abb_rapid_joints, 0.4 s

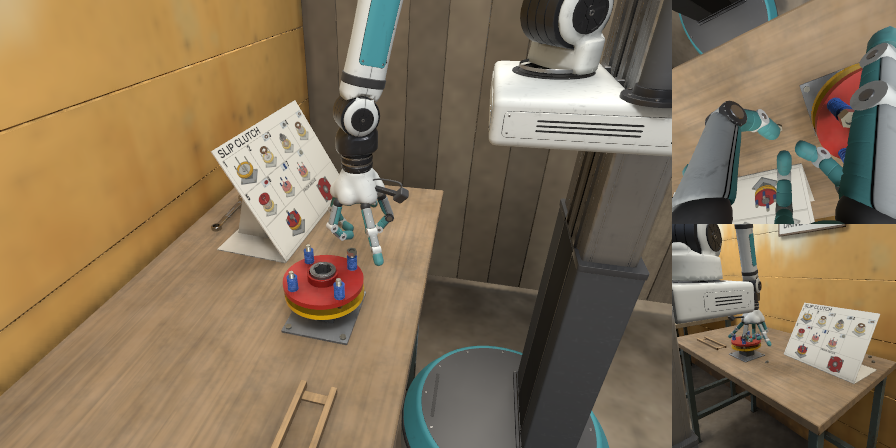R joints -33 41 125 0 14 17, 392 217 117, 0 0 -100, 96 27 0, 26, tips 0 -21 132, 113 -36 129, 13 17 132, -12 17 132, -111 -36 130. Torso joints 893. Base. Camera 189 940 591, 28 -81 -51, -95 -30 -4
MoveAbsJ [-33.1,40.7,125.4,0.4,13.9,17.1], vmax, fine, tool0;
g_MoveTo 26.2;
Set_thumb [0.0,-21.0,132.0];
Set_index [113.1,-36.4,129.0];
Set_middle [12.6,17.1,132.3];
Set_ring [-12.2,17.2,132.4];
Set_little [-111.5,-36.2,130.5];
Set_torso [892.9];
Set_base [0.0,0.0,0.0];

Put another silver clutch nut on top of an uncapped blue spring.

MoveAbsJ [-26.7,49.9,118.1,-1.0,12.0,-10.8], vmax, fine, tool0;
g_MoveTo 26.4;
Set_thumb [0.0,-20.5,132.1];
Set_index [112.5,-36.2,129.7];
Set_middle [12.6,17.2,132.2];
Set_ring [-12.5,17.3,132.4];
Set_little [-113.5,-36.4,128.4];
Set_base [0.0,0.1,0.0];
